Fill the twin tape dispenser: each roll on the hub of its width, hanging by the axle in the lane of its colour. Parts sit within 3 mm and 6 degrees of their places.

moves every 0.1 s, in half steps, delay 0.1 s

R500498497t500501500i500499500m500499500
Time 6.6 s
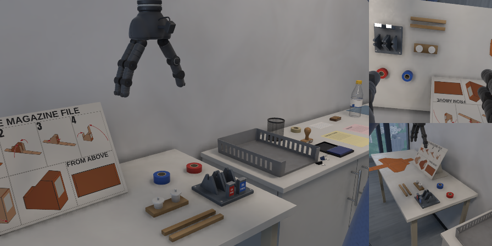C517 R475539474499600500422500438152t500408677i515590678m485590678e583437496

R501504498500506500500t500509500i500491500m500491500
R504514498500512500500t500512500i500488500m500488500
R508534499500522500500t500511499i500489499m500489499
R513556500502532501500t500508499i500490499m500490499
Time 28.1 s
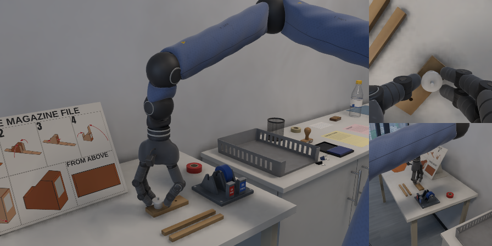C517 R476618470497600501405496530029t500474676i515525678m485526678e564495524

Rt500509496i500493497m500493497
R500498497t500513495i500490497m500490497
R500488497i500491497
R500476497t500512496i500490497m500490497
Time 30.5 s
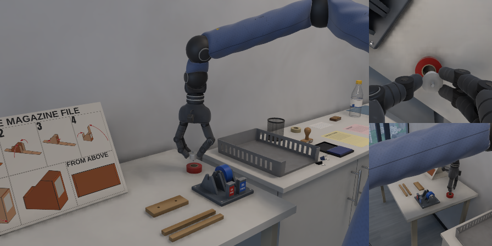C517 R504612539497600501405497530023t500477676i515522678m485523677e609491546

hold
hold
hold
R500500497
R503504497
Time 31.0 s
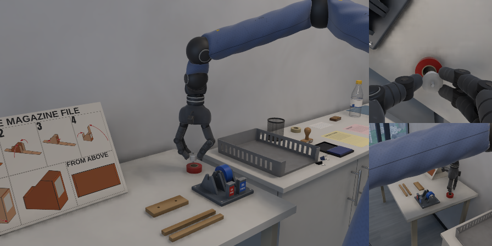C517 R504612539497600501405496530023t500477676i515522678m485523677e609492546

R504508495
R504508495
R501506496
R501506496e499504502
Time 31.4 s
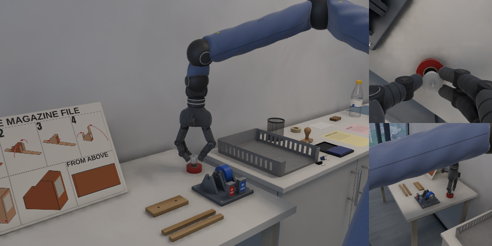C517 R505614539497600501405497530023t500477676i515522678m485523677e610493547

R501508496e499506502
R500508497e500508503
R501510498
R500508500
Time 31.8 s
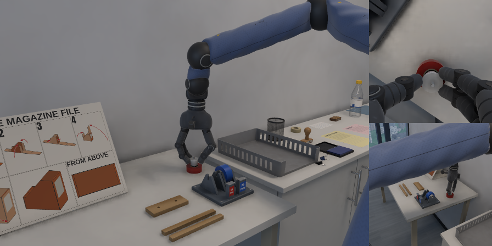C517 R505616538497600501405496530023t500477676i515522678m485523677e609493547

R500508497
R500508497
R500506497
hold
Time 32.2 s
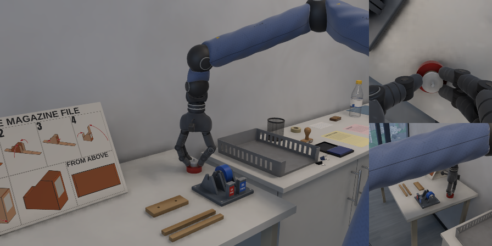C517 R505618539497600501405497530023t500477676i515522678m485524677e609495547

hold
Rt500507498i500494498m500493498
R501498496t500502500i500498500m500498500
R499494494506500499500t500499500i500501500m500501500
R498490490511500496500t500498500i500502500m500502500
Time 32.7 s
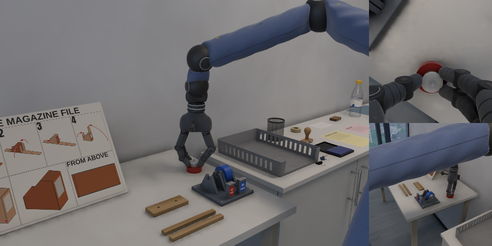C517 R505618539497600502405497530025t500476676i515522678m485524678e609495547

R496490489515500494500t500497500i500504500m500504500
R495496488516500493500t500495500i500507500m500506500
R496504489516500493500t500486500i500514500m500514500
R496510489515500494500t500482500i500518500m500516500
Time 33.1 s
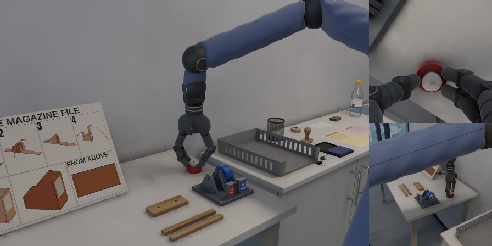C517 R504618537501599512405497530035t500471676i515528678m485529678e603492544

R498516493
R499518494504500498500e483510496
R500514497m500503500e490508500
R500508497e494508501
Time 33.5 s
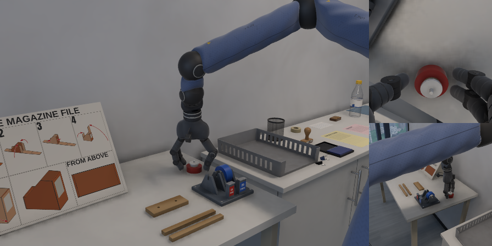C517 R504622536503598517405498530066t500455676i515544678m485543678e597492542

hold
hold
hold
Rt500504500i500496500m500496500
R498500496t500512500i500488500m500488500
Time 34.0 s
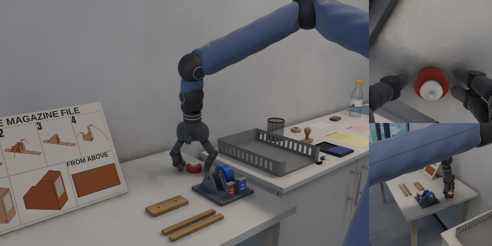C517 R504622536503598517405498530067t500455676i515544678m485544678e597492542

Rt500512500i500488500m500488500
Rt500512500i500488500m500488500
R501500498t500499500i500488500m500501500
Ri500488500
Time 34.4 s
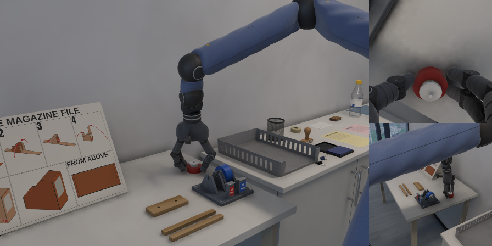C517 R504622536503598517405497530048t500464677i515534678m485536679e597493542

Rt500505499i500502500m500495499
Rt500514497i500500499m500490498
R501496498t500519495i500497498m500487497
R500488497500500500500i500494498m500487497
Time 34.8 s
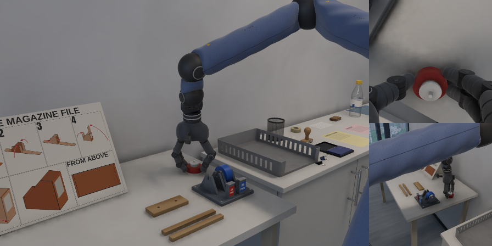C517 R504622536503598517405497530045t500465677i515529678m485536678e597493542

R500474497495502503500i500492498m500485497
R501464498488506508500m500484497
R503454500479510513500
R504450498470512517500e585512532
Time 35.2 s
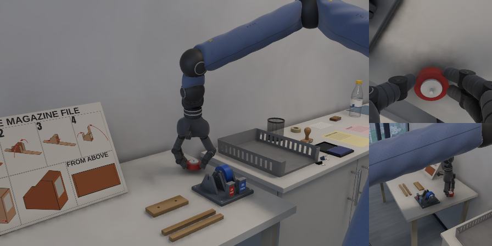C517 R504619536501599515405497531044t500467676i515529677m485537678e601492543

R505450497468514520500e591518531
R505450494468514520500
R506452489468514520500
R509452486468514520500
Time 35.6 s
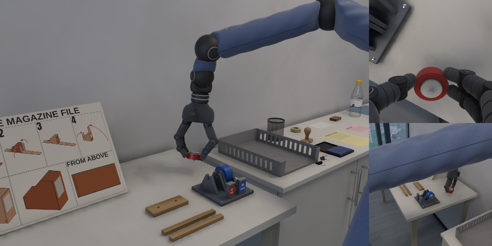C517 R504610535490599496409492541044t500467676i515529677m485537678e619494550

R511456481468512520500
R513460475468512520500
R516466469468514520500e591554519
R518472463466514522500e592558514
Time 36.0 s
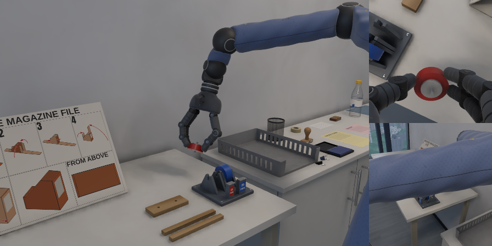C517 R506600531473593474415490553044t500467676i515529677m485537678e638502554

R518478460466514522500
R522484458466514522500
R520490457466512522500
R521496455466512522500
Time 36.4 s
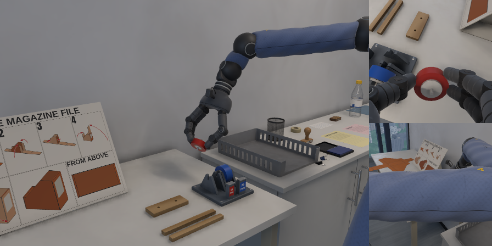C517 R509595525458581460422491562044t500467676i515529677m485537678e657514557

R521500453466512522500
R521502453466514522500e587580489
R521504453466514522500e584578484
R521506453466514522500e579574483
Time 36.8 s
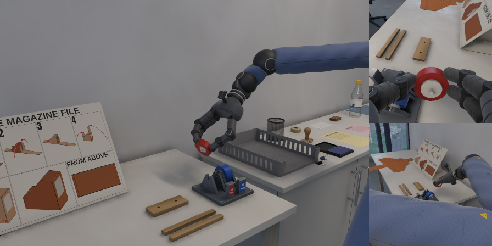C517 R514595514442561447430496572044t500467676i515529677m485537678e674530556

R521510453466514522500e573580480
R520512454466514522500e569578477
R519518456466514522500
R518524460469512521500
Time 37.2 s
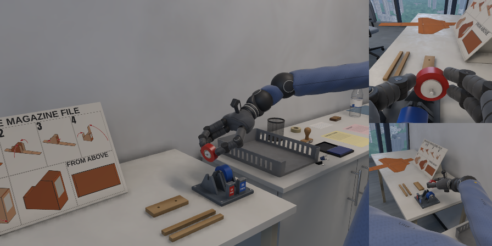C517 R518596505429540442438504578044t500467676i515529677m485537678e689544552

R513528472475510518500
R507526482480508515500
R502520491488506508500
R499512494495502503500
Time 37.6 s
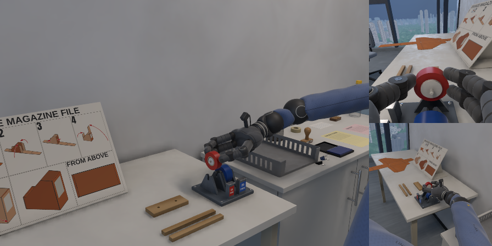C517 R520601500421520442443511581044t500467676i515529677m485537678e696557548

hold
hold
hold
R501502496
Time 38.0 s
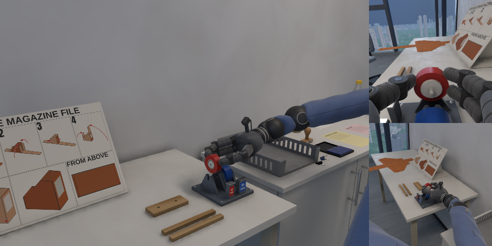C517 R520603499420518442444512582044t500467676i515529677m485537678e697559548

R501506496502502501500
R501508496503502503500
R501508496503502503500
R498506496
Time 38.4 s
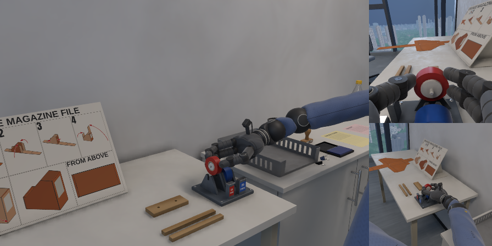C517 R520604499420517443444511582044t500467676i515529677m485537678e697559548

R497506495
R495504496
R495504496
R498504496
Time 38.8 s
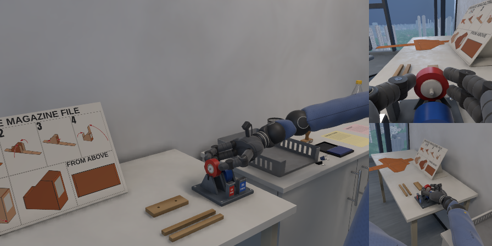C517 R520606499419517444445510583044t500467676i515529677m485537678e697560548

R500506497
R500508497
R500510497e499498502
R500510497
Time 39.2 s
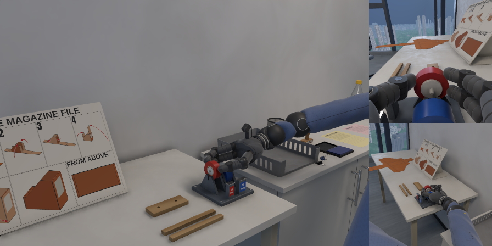C517 R520608498419517444445510583044t500467676i515529677m485537678e696561548

R501510498
R501510498
R501510498
R500508497
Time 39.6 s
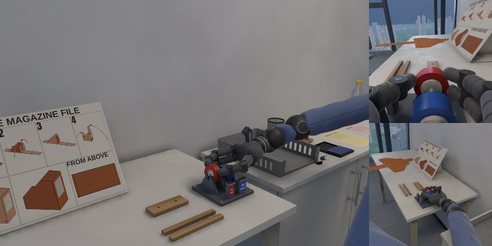C517 R520611499419517444445510583044t500467676i515529677m485537678e696561548

R500508497
R500510497t500514497i500493498m500483496
R500510497
R500508497
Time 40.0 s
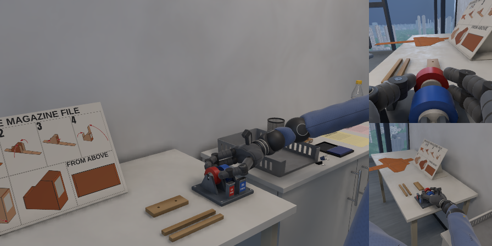C517 R520613499419517444445510583044t500467676i515529677m485537678e696562548

R500504497
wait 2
Rt500507498i500497499m500492498
R500496497t500499500i500499500m500499500
R500488497t500498500i500501500m500501500
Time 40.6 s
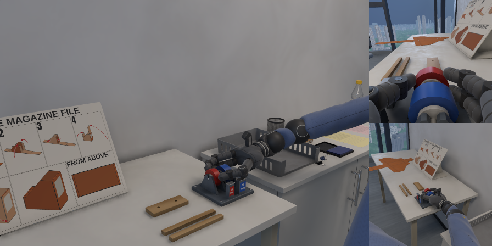C517 R520614499419517444445510583044t500466677i515529677m485537678e695563548

R501478498t500498500i500503500m500503500
R503458500t500497500i500504500m500504500
R504442501t500492500i500511500m500508500
R506428502i500510500m500506500e518464500
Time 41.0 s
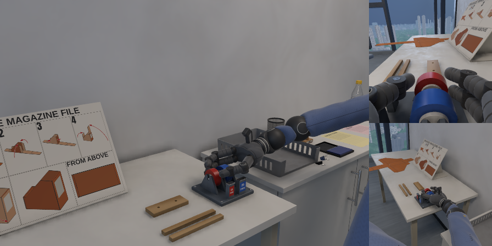C517 R520610499419517444445510583050t500463677i515532677m485540678e697562548

R506420502m500501500
R506416502m500498500
R507424501i500502501
R504442501
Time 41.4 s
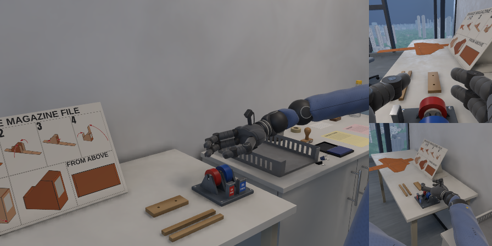C517 R522594500419517444445510583064t500456677i515541678m485544678e700555547

R503460500i500501500
R501480498
hold
hold
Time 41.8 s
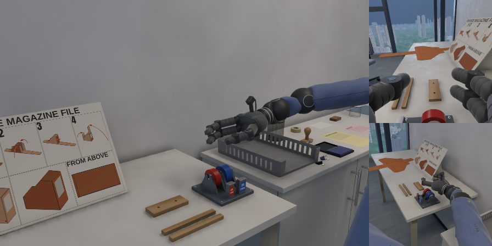C517 R522586500419518444445510583064t500456677i515542678m485543678e702552547

hold
hold
hold
hold
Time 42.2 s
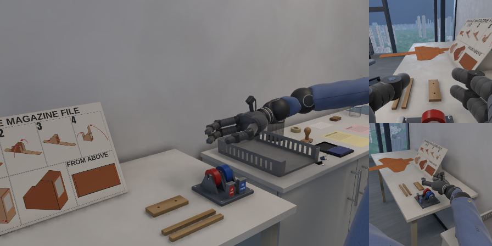C517 R522585500419517444445510583064t500456677i515543678m485543678e702552547

hold
hold
hold
hold
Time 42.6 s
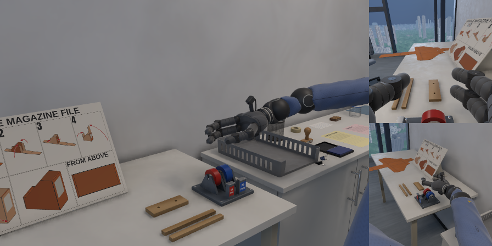C517 R522586500419517444445510583064t500456677i515543678m485543678e702552547

done
